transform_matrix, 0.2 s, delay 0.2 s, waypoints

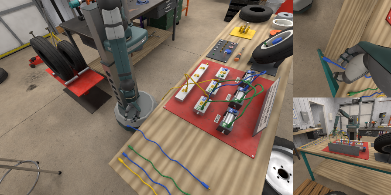R 425 -375 868, -2 -75 -66, 50 57 -65, 27, tips 15 26 124, 24 68 125, 6 68 125. Base. Camera 806 -578 1570, -45 44 -78, 77 63 -8
matrix: -0.867 0.499 -0.019 0.425 0.343 0.569 -0.748 -0.375 -0.362 -0.654 -0.664 0.868; gripper: 0.027; thumb: 0.015 0.026 0.124; index: 0.024 0.068 0.125; middle: 0.006 0.068 0.125
base: 0.000 0.000 0.000

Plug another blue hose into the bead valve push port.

matrix: -0.818 0.576 -0.011 0.417 0.372 0.514 -0.773 -0.372 -0.439 -0.636 -0.634 0.824; gripper: 0.028
base: 0.000 0.000 -0.001
